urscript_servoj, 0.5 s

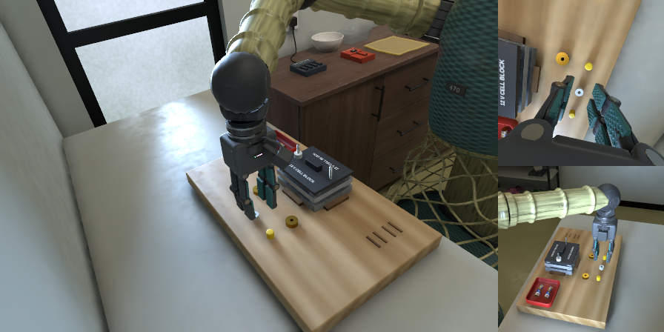R joints 111 3 68 65 -62 -82 -45, 857 165 95, 0 0 -100, 98 18 0, 35. Torso joints 478. Camera 982 591 504, -22 -77 -60, -93 35 -11
servoj([1.9385, 0.0461, 1.1893, 1.1292, -1.0825, -1.4234, -0.7811])
rq_move(175)
set_torso([0.478])

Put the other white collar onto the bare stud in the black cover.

servoj([1.9095, 0.0501, 1.1784, 1.1483, -1.1065, -1.3896, -0.7678])
rq_move(191)
